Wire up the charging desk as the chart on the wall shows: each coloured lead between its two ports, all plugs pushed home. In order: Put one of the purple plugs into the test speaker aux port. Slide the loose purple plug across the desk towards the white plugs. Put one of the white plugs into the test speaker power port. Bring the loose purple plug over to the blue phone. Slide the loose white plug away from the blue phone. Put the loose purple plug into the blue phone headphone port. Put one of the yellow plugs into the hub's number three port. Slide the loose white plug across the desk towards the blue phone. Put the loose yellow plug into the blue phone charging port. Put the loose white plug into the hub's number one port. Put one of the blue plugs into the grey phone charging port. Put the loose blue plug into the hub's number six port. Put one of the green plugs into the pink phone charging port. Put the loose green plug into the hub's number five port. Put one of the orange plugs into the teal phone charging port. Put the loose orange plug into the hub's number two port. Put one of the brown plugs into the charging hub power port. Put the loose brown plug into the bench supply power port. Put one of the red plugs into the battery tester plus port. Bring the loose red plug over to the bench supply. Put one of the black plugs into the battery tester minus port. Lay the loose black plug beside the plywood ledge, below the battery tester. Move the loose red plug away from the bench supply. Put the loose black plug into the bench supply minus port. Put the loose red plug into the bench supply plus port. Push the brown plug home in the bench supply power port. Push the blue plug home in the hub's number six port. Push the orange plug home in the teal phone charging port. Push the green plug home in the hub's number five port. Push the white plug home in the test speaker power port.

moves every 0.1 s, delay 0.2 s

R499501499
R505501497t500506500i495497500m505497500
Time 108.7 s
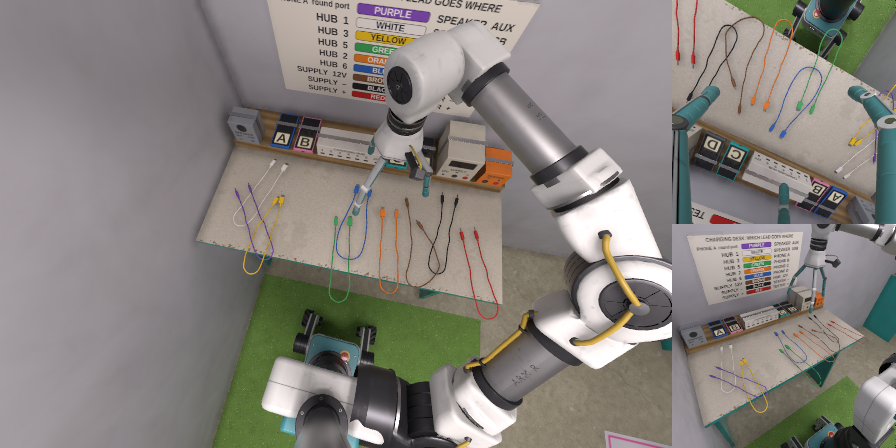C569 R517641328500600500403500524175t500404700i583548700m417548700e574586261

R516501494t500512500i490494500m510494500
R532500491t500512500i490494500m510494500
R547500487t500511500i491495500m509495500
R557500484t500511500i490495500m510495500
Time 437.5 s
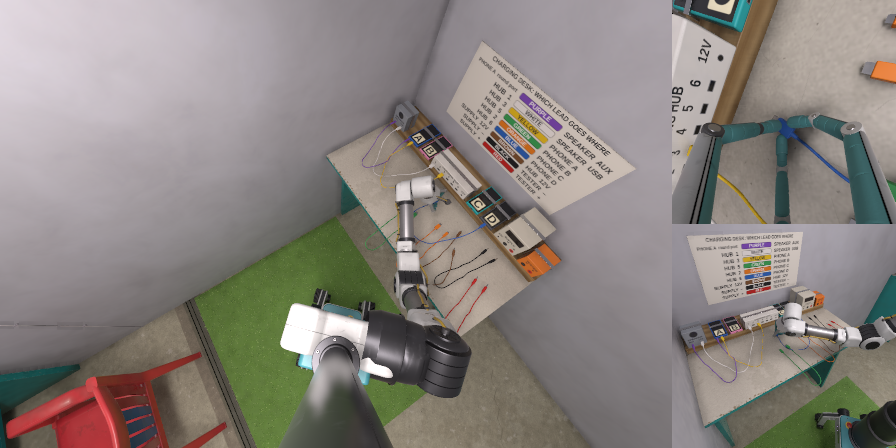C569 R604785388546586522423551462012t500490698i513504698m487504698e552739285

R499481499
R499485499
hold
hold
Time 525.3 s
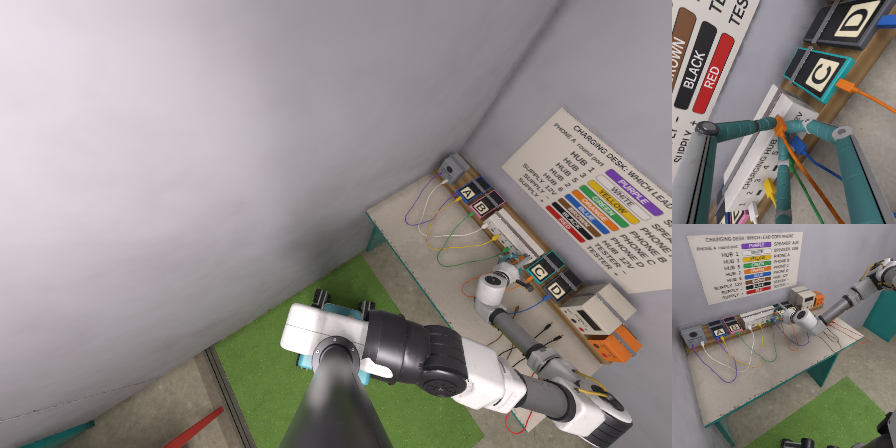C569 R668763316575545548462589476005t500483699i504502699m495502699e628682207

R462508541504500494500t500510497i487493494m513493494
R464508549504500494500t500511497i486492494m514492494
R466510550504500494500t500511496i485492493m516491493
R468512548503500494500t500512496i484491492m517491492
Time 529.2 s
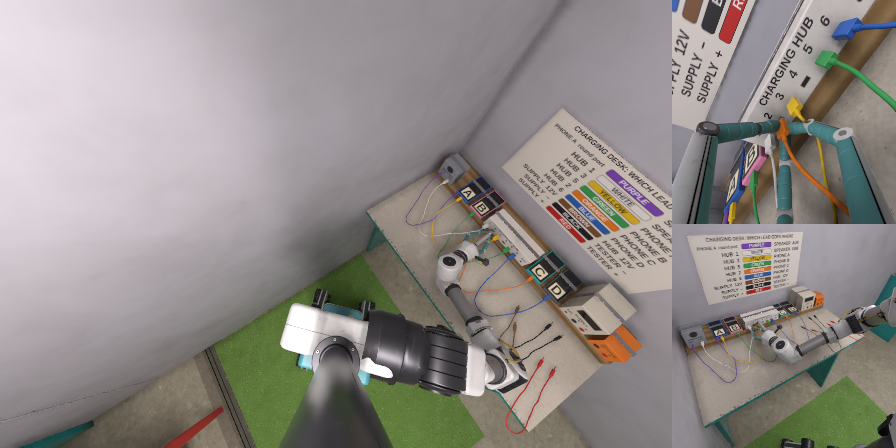C569 R653775347578524558481597486001t500489696i503504698m496504699e609724224

hold
hold
hold
R504500501t500523491m534479479
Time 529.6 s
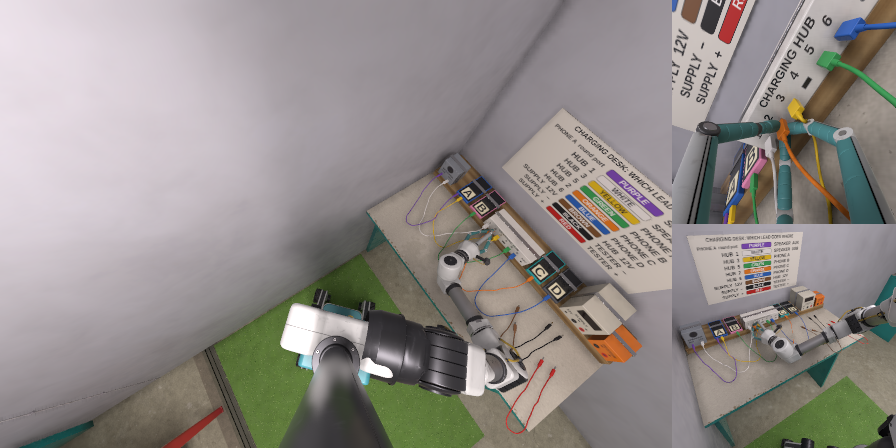C569 R654775348578524558481597486001t500489696i503504698m496504699e610724225

R501500499t500516495i477484486m524485486
R498501498t500502500i498496496m503496496
R495500495t500493503i512505500m489505500
R487500491t500492503i515506501m487506501
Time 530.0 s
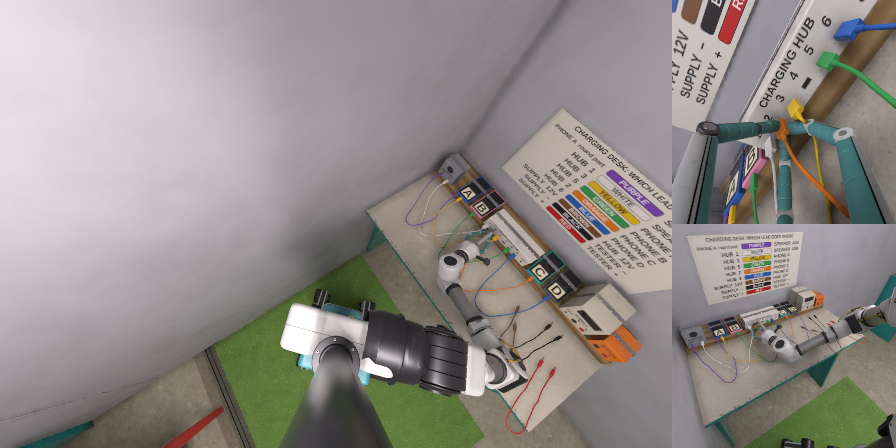C569 R653775347578524558481597486003t500488696i503505698m496504699e609724224

R480499487499501500500t500492503i516506503m488505502
R475493485497502504500t500497501i512504502
R474485485494504509500i508502501m499500500
R478475488491505513500t500501500
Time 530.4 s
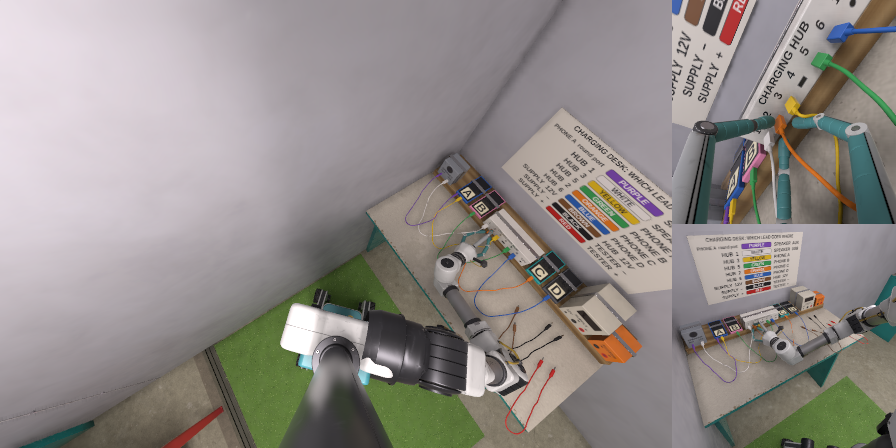C569 R647775344579525557480597485029t500479700i519511700m483510700e607724221

R482469491491505514500t500503500i499499500m502499500
R480470490493504511500i495498500
R477474487
R474477484i495498500
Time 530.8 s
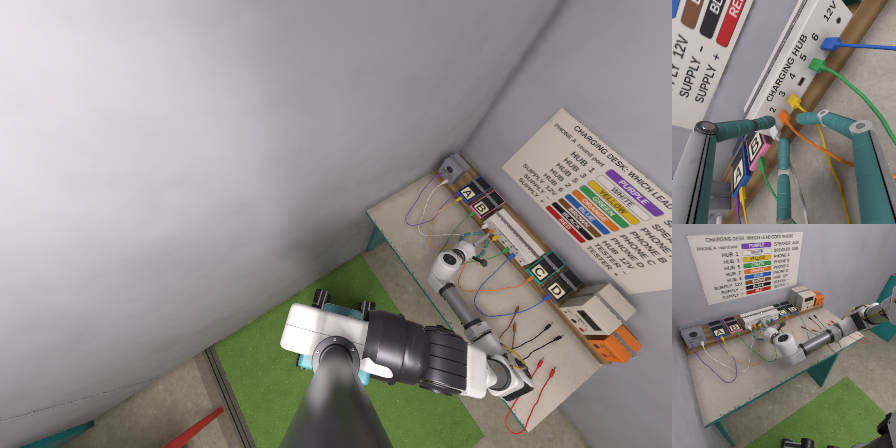C569 R641767340576541550465591478027t500482700i520511700m484509699e610721219

R474479483
R478482486
R483487489
R489492494
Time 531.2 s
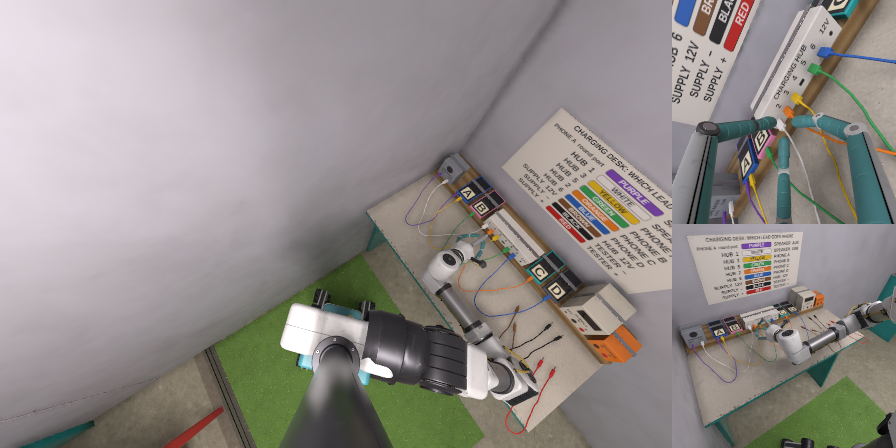C569 R633760335576544548463590477023t500482700i516509700m484509700e611719217

hold
hold
hold
hold
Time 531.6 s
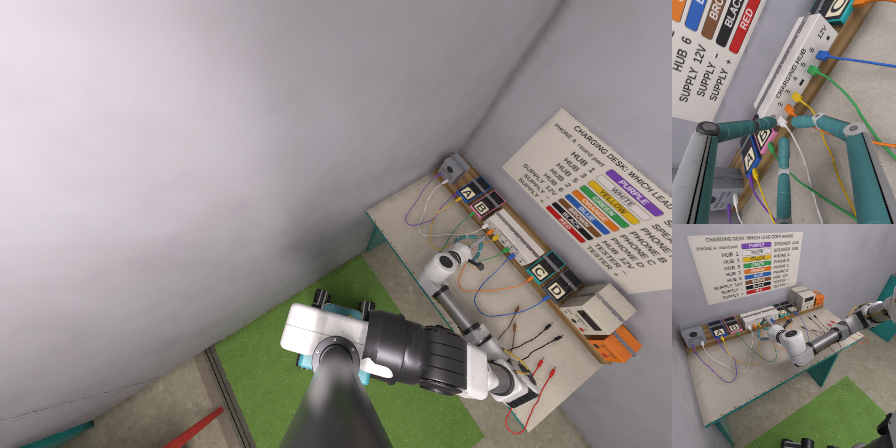C569 R631757333576544548463590477023t500482700i516509700m484509700e610720216

B496496500
B490489500
B482481500
B474474501
B467467501
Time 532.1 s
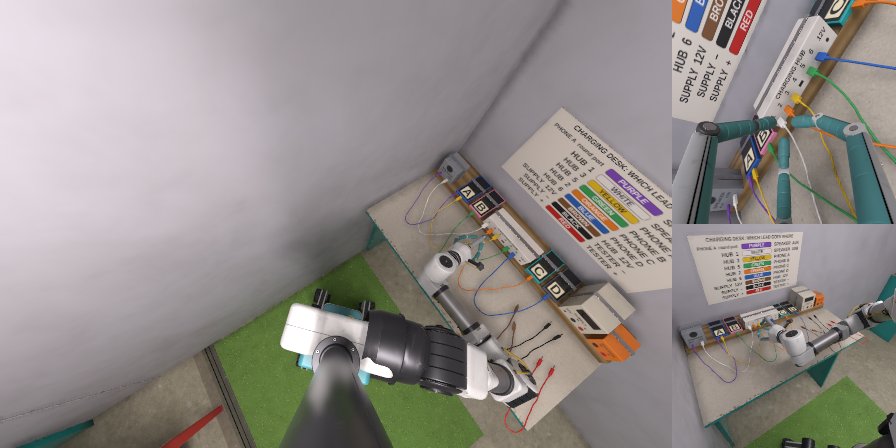C569 R632757332576543548463590477023t500482700i516509700m484509700e614719213

B462461501
R501501498 B457457500
B454454500
B452452501
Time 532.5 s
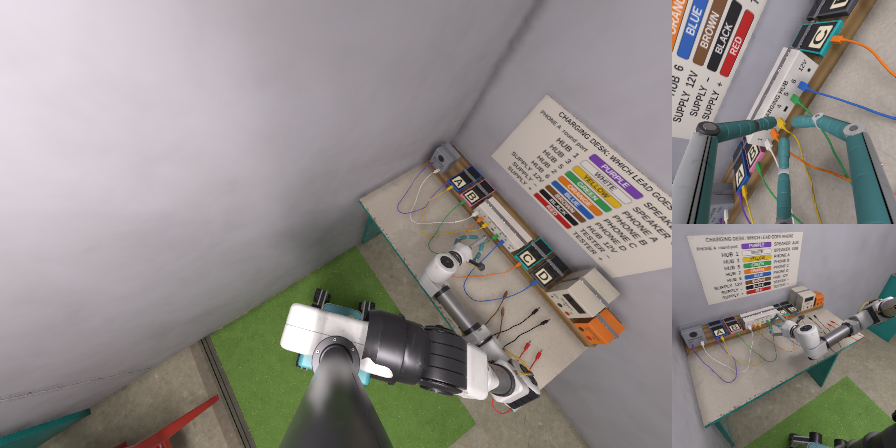C569 R633757332576544548463590477023t500482700i516509700m484509700e615719212

B451450501
B450450501
B452452500
B455456500
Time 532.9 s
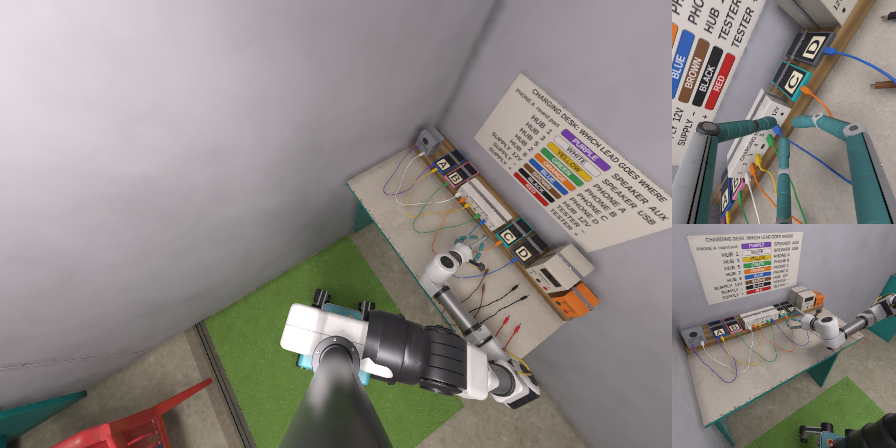C569 R632758333576544548463590477023t500482700i516509700m484509700e613719213

B460460500
B465465501
B471470501
B478477500
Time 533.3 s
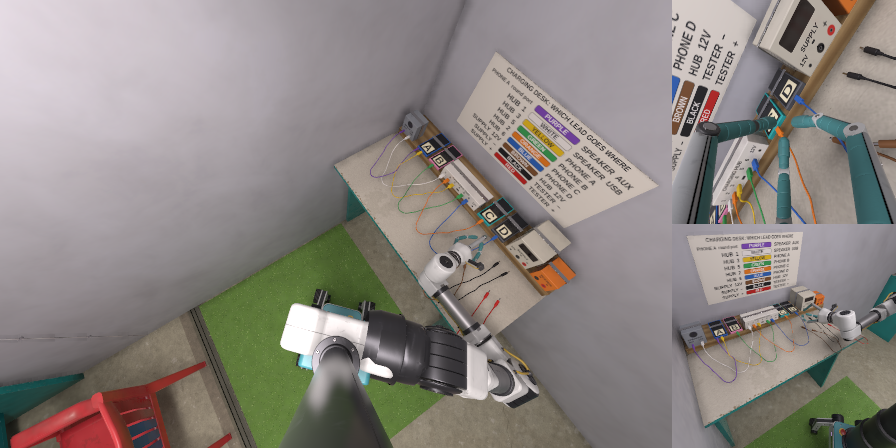C568 R630758334576544548463590477023t500482700i516509700m484509700e610720215

B485485500
B493493500
hold
hold
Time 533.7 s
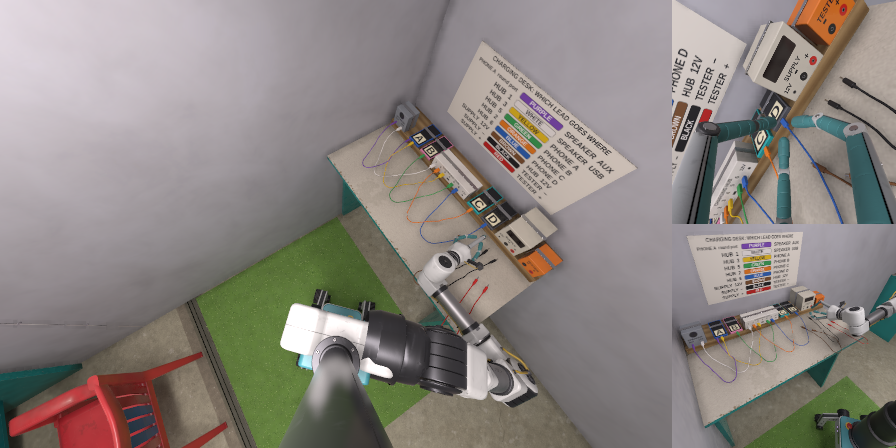C568 R628758334576544548463590477023t500482700i516509700m484509700e607720218

hold
hold
hold
hold
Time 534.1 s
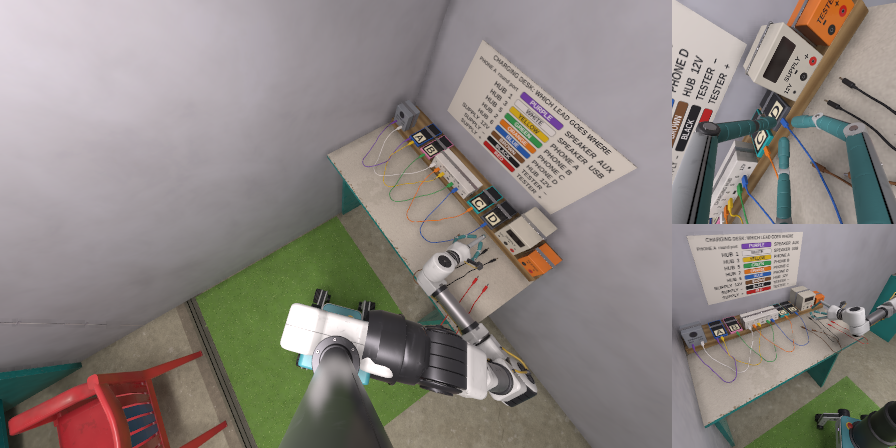C569 R630757333576543548463590477023t500482700i516509700m484509700e610720217

hold
hold
hold
R492502496497495502500
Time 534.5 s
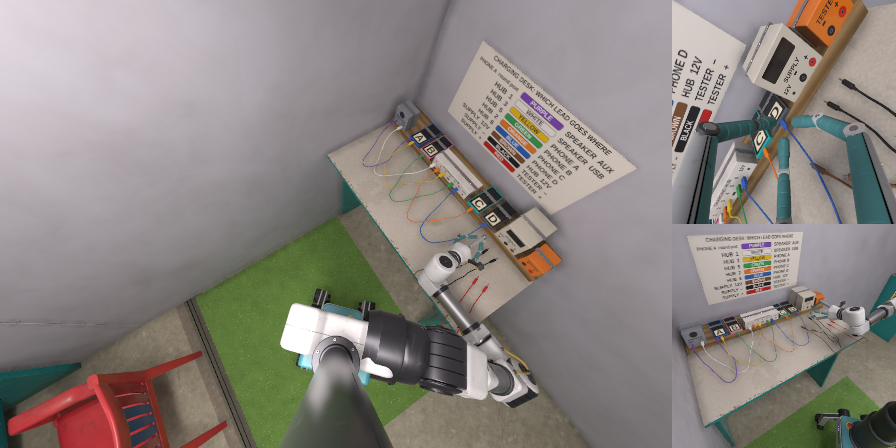C569 R631757333576544548463590477023t500482700i516509700m484509700e610720216

R486505492495490505500
R480507488492486508500
R477508486491484509500
R476508487491484509500
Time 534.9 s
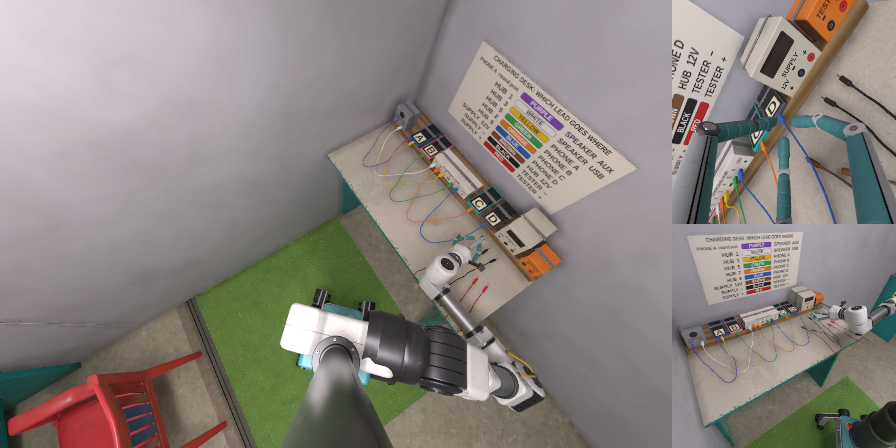C569 R627759331570549552461587470023t500482700i516509700m484509700e614714213

R475509487491483509500
R476509487491483509500
R476509488490483509500
R477508489491484509500
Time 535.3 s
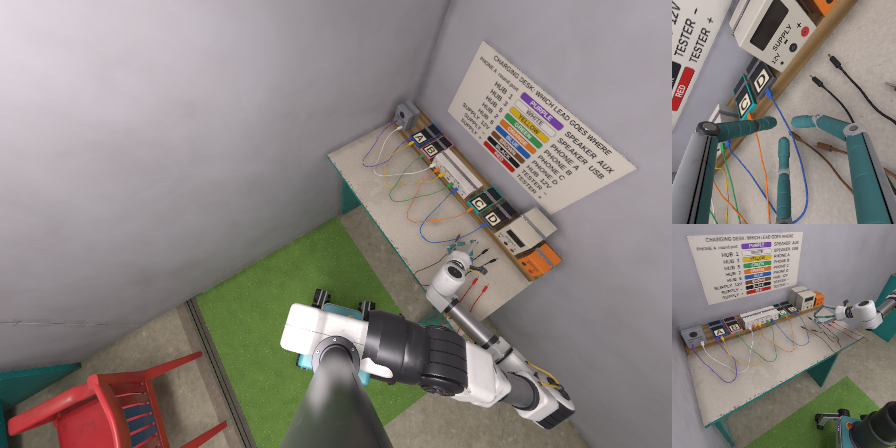C569 R618763328553561558460579453023t500482700i516509700m484509700e621700208

R479507490492486508500
R485505493495491506500
R492504496497495503500
hold
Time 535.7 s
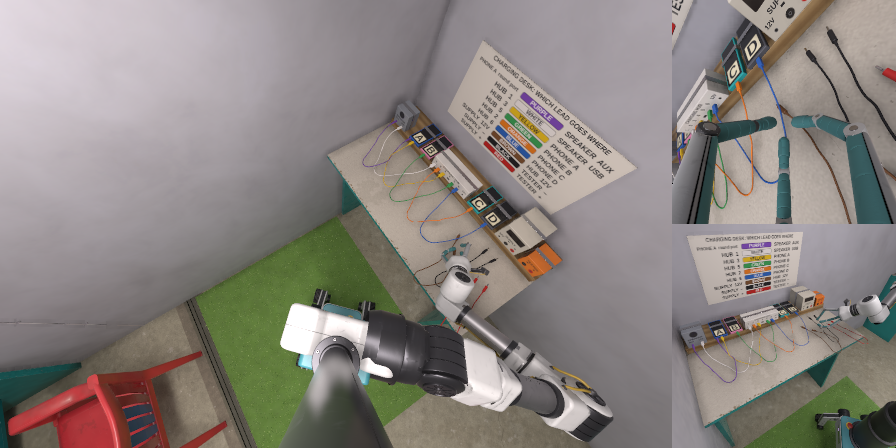C569 R611766324538571560462571440023t500482700i516509700m484509700e627685209

hold
hold
hold
hold
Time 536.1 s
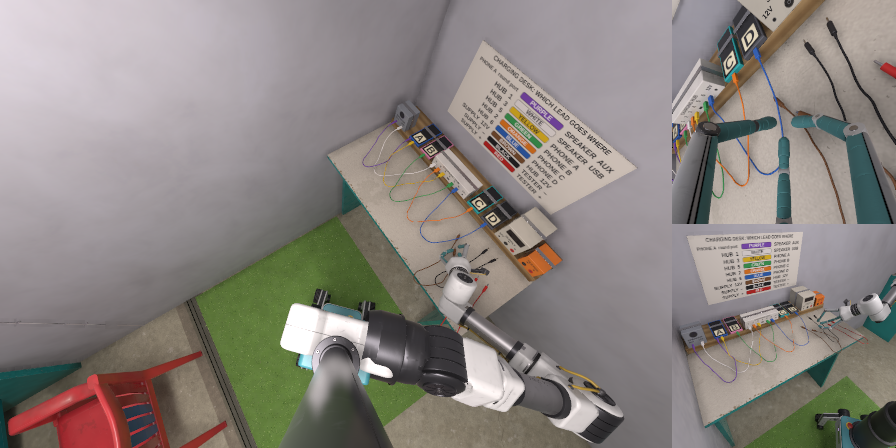C569 R610766324536572560463570439023t500482700i516509700m484509700e628684209

hold
R499501501
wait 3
R497509508500501500500
R495519517
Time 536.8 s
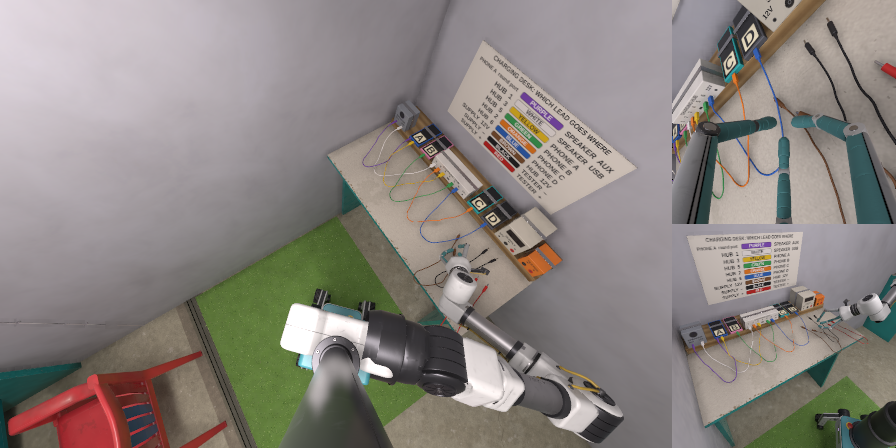C569 R610766324536572560463570439023t500482700i516509700m484509700e628684209

R492533526500502500500
R490541531
R491543525500502500500
R493538516
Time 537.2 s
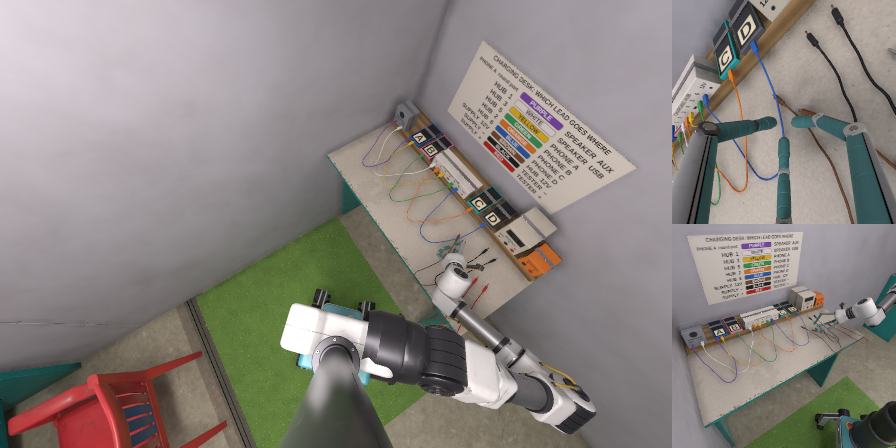C569 R609775331537572559462569439023t500482700i516509700m484509700e621702211

R494525512
R494513514500500500500
R492504521
R490501527
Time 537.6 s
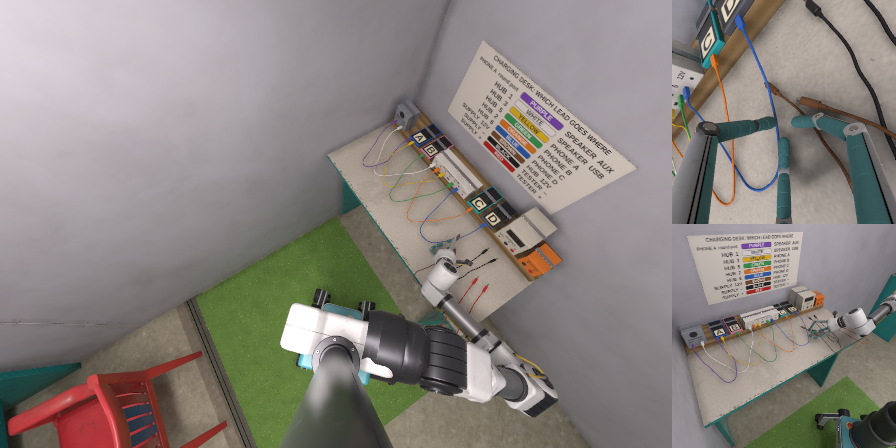C569 R607784337538572558461569440022t500482700i516508700m485509699e615713215

R488501531
R488501532i499501500
R489501529i499502500
R492499523
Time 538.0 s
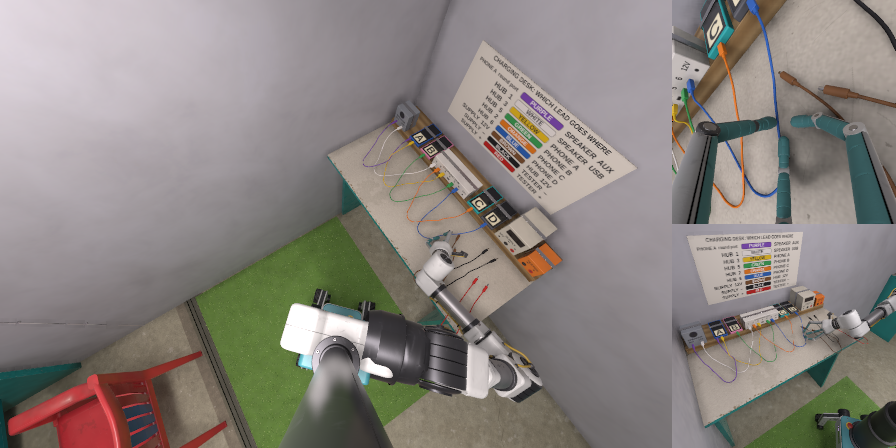C569 R604785346538572558461569440021t500482700i516508700m486508699e611720222

R499489510
R507477496500499500500i500502500e513484494
R515467477
R517464460500498500500i501500500
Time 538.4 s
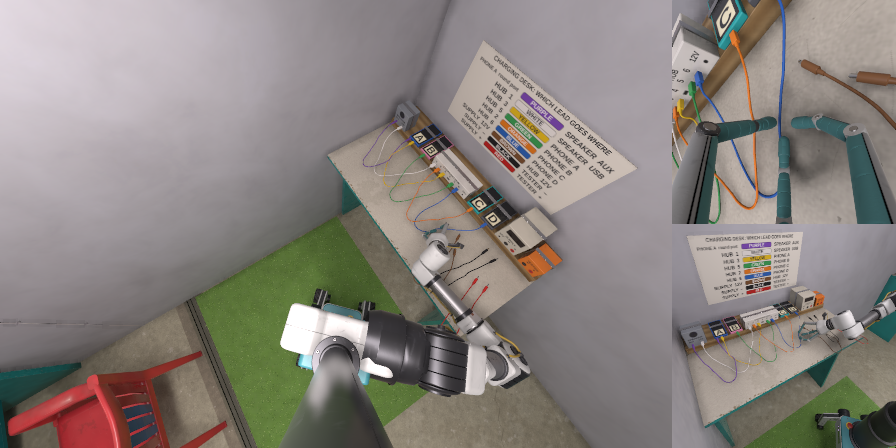C569 R603782351538572558461569439022t500482700i514509699m485509699e611721226

R517467449
R515471445500498500500i500499500
R511478452
R507483464500498500500
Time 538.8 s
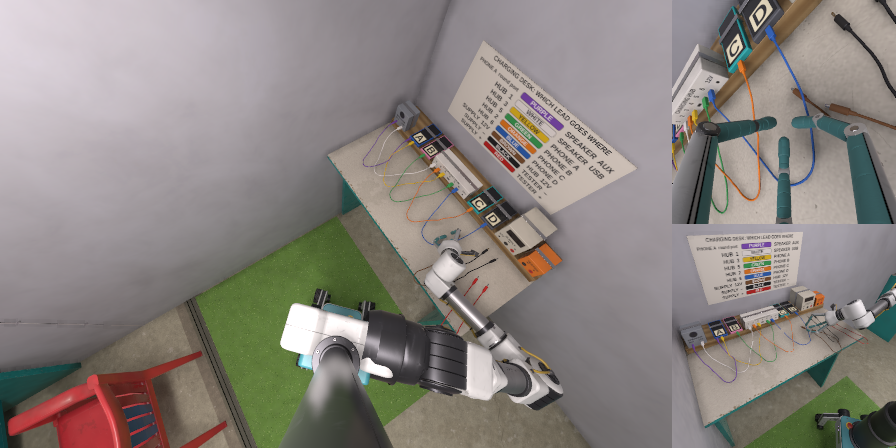C569 R610771336537572559462569439022t500482700i515509699m485509699e622703214

R502491479
hold
hold
hold
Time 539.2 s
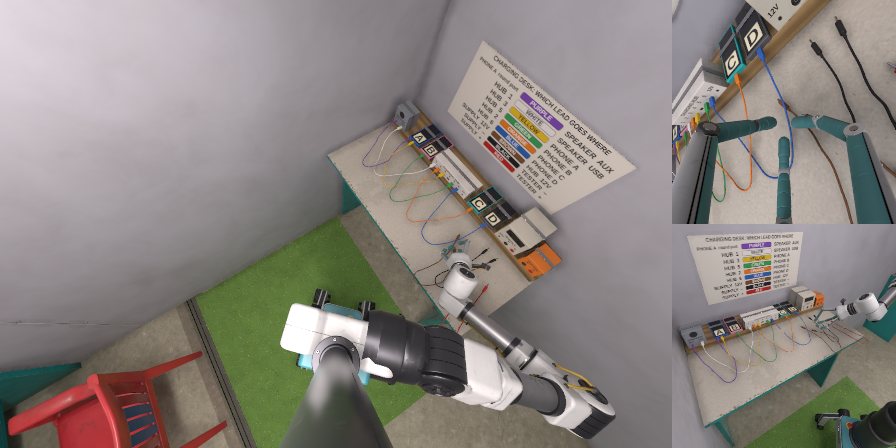C569 R611766327535572559463569438022t500482700i515509699m485509699e627686210

R499500500
hold
R498503500499503500500t500505500i496498500m504497500
R496509501498508501500
R494514502497512502500t500506500i496497500m504497500
R493517503497515503500t500505500i496497500m505498500
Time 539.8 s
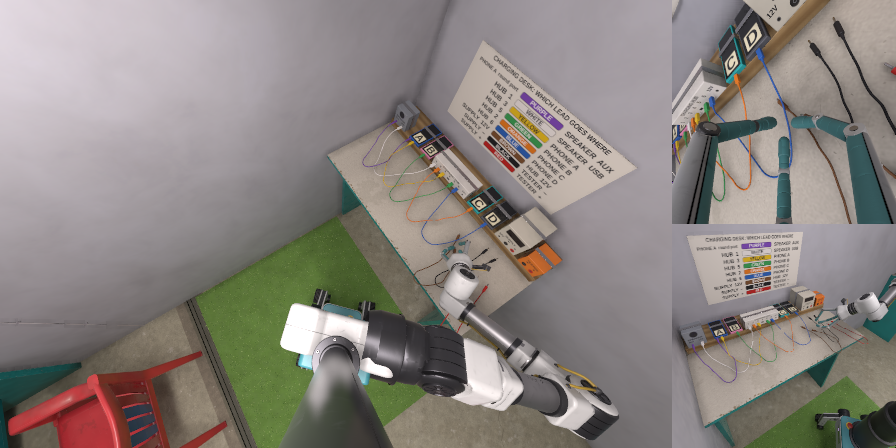C569 R611766327536573559462569438017t500485700i513508699m487507700e626689210

R493518504496516503500t500504500i496498500m504498500
R493519503496517503500t500507498i492495497m509495497
R493519503496517503500t500501500i499499500m501499500
R494518503496516504500
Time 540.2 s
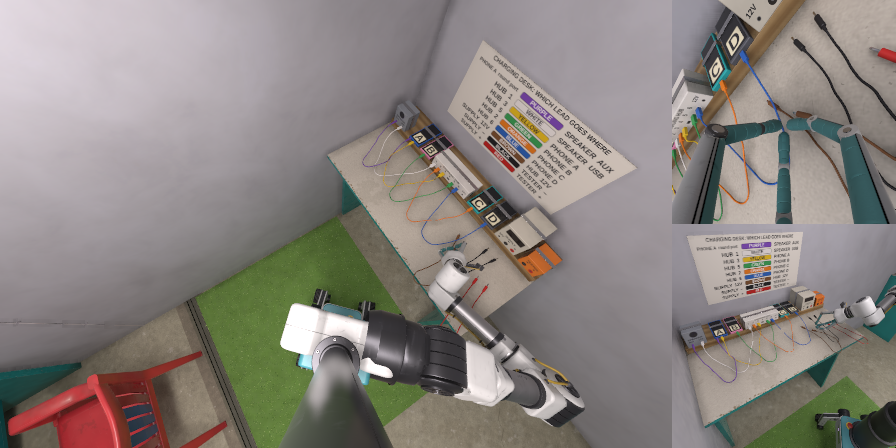C569 R610772327543576549450565443005t500492700i508505699m492504699e619707214

R495519503496515503500i501501501
R496522502497512503500
R496524501498509502500
R498522500
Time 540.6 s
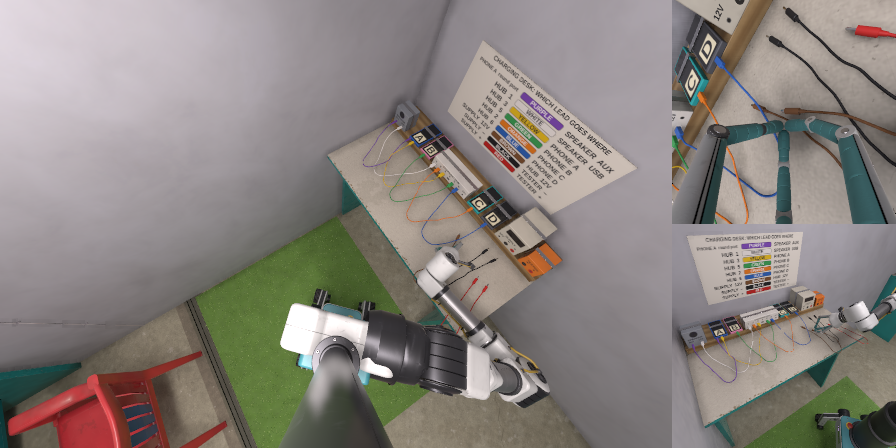C569 R609779328547580537437560451003t500492700i507504699m493504699e612719220

R498517500
R499510499
R496505497
R491503495e497502495
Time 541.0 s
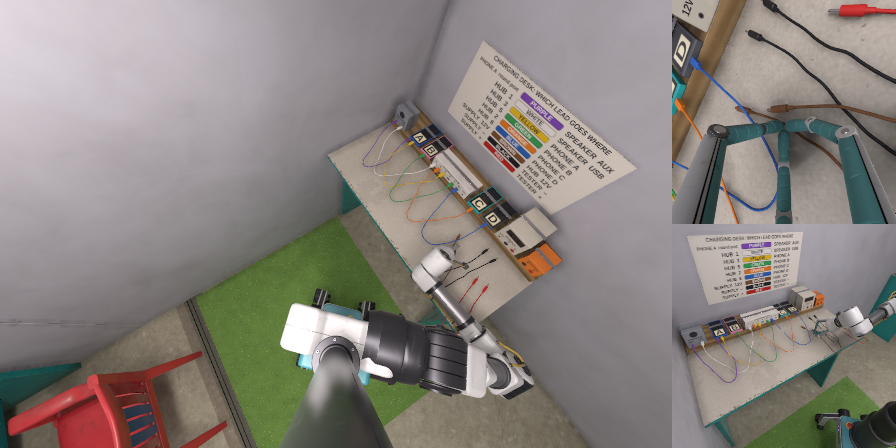C569 R609785328549581534434559454002t500492700i507504699m493504699e609722221

R486502492m500502500
R480502490i501503502
R476502487i501504502m499503501
R474502486i501505501m499503501
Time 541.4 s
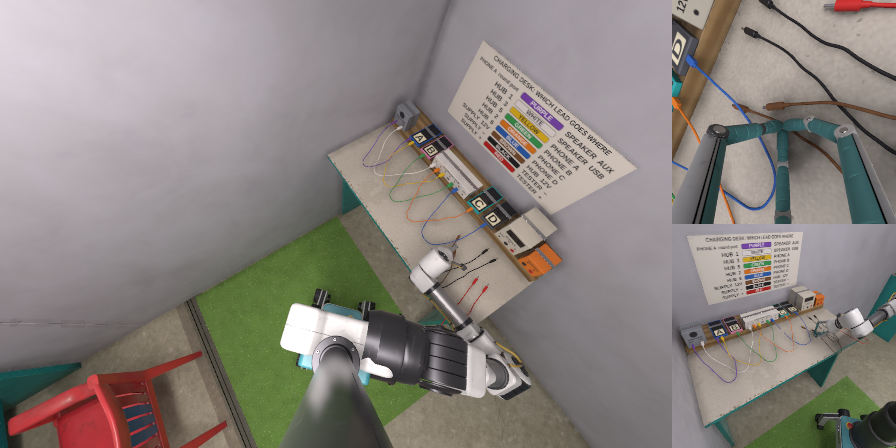C569 R607786326549581534434559454002t500492700i507501699m493502699e608724219

R473502485m499504501
R473502486i501506501
R474502486i501506501
R477502488
